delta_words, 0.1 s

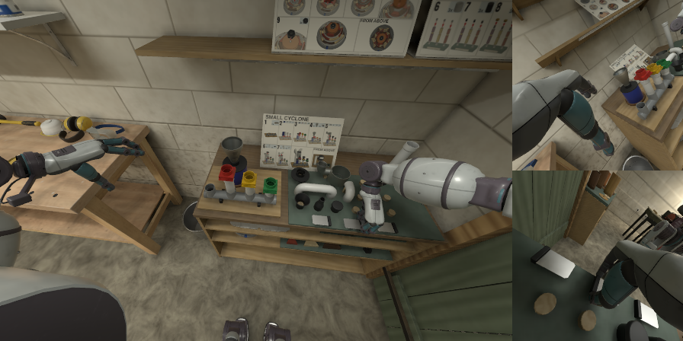R 467 722 316, 0 100 0, -11 0 -99, 23, tips 21 27 153, 22 87 154, 9 54 85. L -435 420 373, 24 91 34, -54 41 -74, 119, tips 21 14 152, 30 -130 154, 6 -130 154. Base. Camera 754, 0 75 66, 100 0 0

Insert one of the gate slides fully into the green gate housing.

R up 1 tipaway 0 close 15t501517497i502485497m500500497 L right 0 B500500500
